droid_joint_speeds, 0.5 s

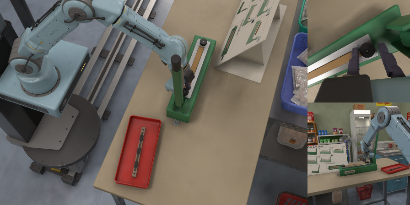R joints -17 36 -8 91 -18 42 23, 663 87 92, 33 -10 -94, -30 -95 0, 37. Torso joints 456. Base. Camera 823 -599 1329, -18 42 -89, 94 34 -3

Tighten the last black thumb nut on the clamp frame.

[-0.19, 0.07, -0.25, -0.09, -0.01, 0.18, 0.43, 0.69, 0.000, 0.000, 0.000, 0.000]
